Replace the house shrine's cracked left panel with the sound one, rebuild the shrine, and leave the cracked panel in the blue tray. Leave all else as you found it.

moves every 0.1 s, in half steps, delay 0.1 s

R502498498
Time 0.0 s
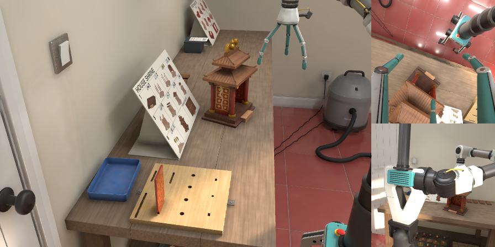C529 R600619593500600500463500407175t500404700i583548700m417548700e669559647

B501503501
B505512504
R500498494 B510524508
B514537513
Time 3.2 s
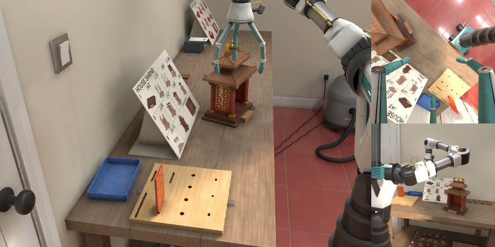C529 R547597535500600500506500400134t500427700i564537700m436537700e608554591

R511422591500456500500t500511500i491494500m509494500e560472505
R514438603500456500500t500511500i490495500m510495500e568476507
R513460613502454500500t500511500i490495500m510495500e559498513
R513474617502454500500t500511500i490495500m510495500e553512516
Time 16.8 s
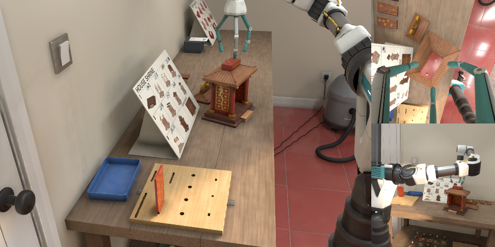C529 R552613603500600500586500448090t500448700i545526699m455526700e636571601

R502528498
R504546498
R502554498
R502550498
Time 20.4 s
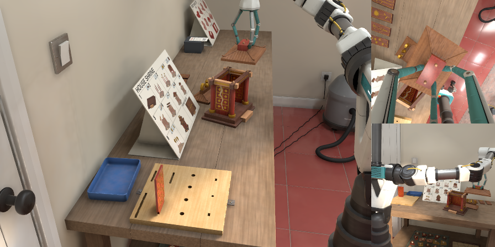C529 R575618649500600499593500462051t500466702i524518703m474518702e644577601

R546578584504488500500
R532602559504488500500
R521618536502488500500
R513626515502486500500
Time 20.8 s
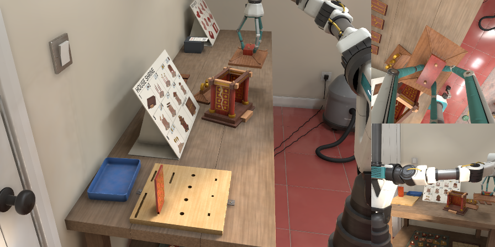C529 R582633664500600499595500470051t500466702i524518703m473518702e645581602

R506628502502488500500
R502622496502488500500
R500612494502490502500
R502588494502492502500
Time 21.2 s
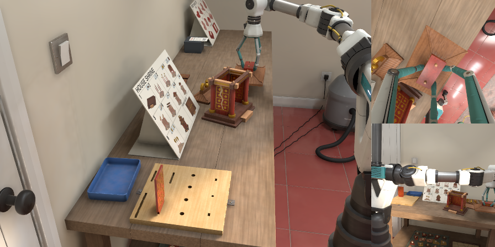C529 R582656665501600500597499477052t500466702i524518703m473518702e647586602

R502562494
R502538494500496502500
R502524494
R502512494
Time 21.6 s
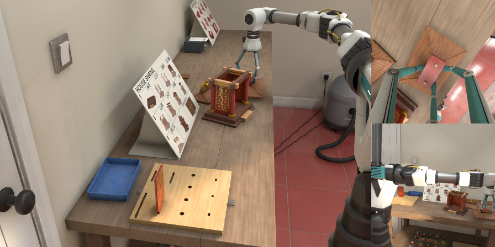C529 R582668665500600500598500480052t500466702i524518703m473518702e647588602

hold
hold
hold
Rt500481500i519511501m481511501
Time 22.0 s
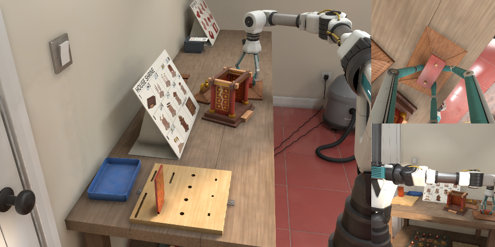C529 R582670665500600500598500481052t500466702i525518703m473518702e647588602

Rt500476501i520512501m480512501
R502496496t500476501i520513501m480513501
R502498496t500476498i513507497m487507497
Rt500476497i507501496m495501497
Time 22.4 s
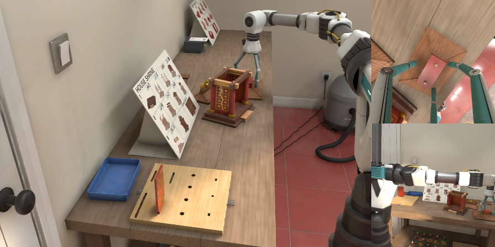C529 R582670665500600500598500481108t500437703i548532704m449532703e647588602

Rt500480497m500498497
Rt500487499i500498498
Rt500491499
Rt500491499
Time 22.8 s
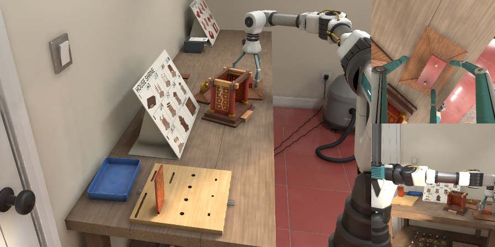C529 R582670665500600500598500481123t500413700i550530700m449530700e647588602

Rt500491499
Rt500491499
Rt500491498
hold
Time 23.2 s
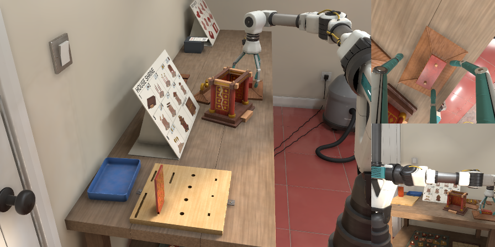C529 R582670665500600500598500481132t500401698i550530700m449530700e647588602

hold
hold
R504496494
R505494492
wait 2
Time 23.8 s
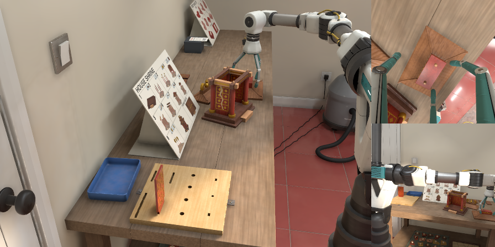C529 R583670665500600500598500481133t500398697i550530700m449530700e647588602

hold
R502482496
R502462496
R502430494500502500500
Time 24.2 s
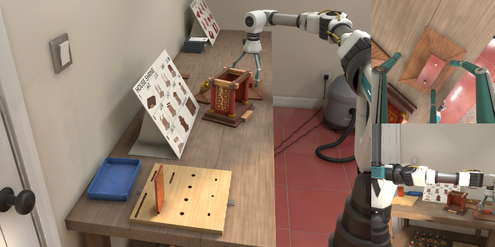C529 R583668665500600500598500481133t500398697i550530700m449530700e648588602

R503406492500506500500
R501384490500510500500
R499376484500512500500
R489382461500512498500
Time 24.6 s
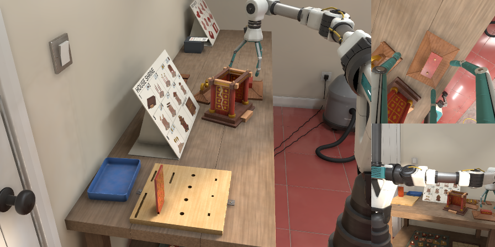C529 R582650664499600500597501476133t500398697i550530700m449530700e648586602

R481396436500512498500
R471418410500512498500
R464436395500514498500
R461450385500514498500
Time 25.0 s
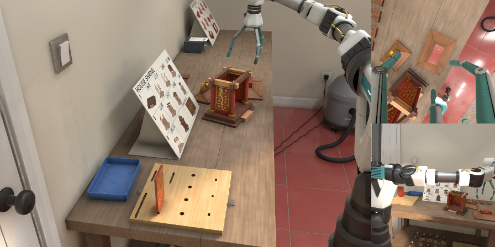C529 R578635652499600501595501469133t500398697i550530700m449530700e650586601

R459454383498514500500
R459454383498512500500
R461454383498512500500
R459454383498512500500
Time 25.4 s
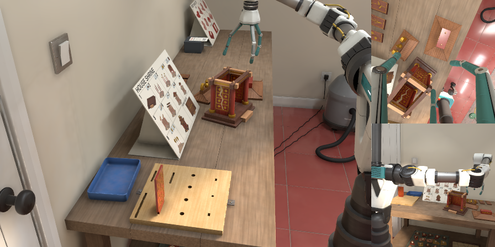C529 R570627632500600501592501461133t500398697i550530700m449530700e649585601

R459454381498514500500
R459456383498514500500
R461464385498514500500
R464494397498512500500
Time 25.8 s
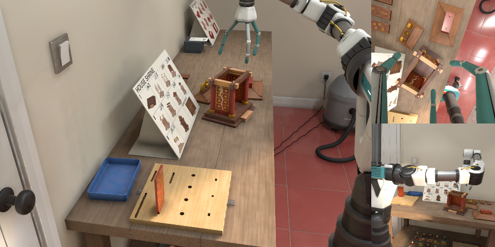C529 R563620611500600501589501454133t500398697i550530700m449530700e645581602

R470526414498512500500e490492497
R482546444
R492544471498506502500
R501528490
